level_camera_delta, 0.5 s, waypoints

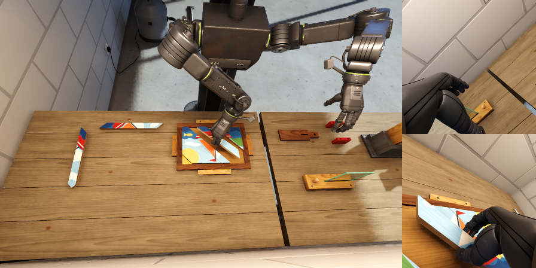R 134 768 395, -1 100 0, -64 0 -77, 24, tips 12 19 104, 20 55 106, 6 56 105, -9 35 47, -18 35 43. L 456 514 364, 0 100 0, -1 0 100, 81, tips 13 10 103, 18 -89 104, 3 -90 105, -11 -90 102, -24 -88 86. Base. Camera 826, 6 87 48, 100 -7 0

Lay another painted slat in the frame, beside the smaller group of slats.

R528514507500505499486t502516496i498490497m500494498r500500500l500500500 L500500500 B500500500
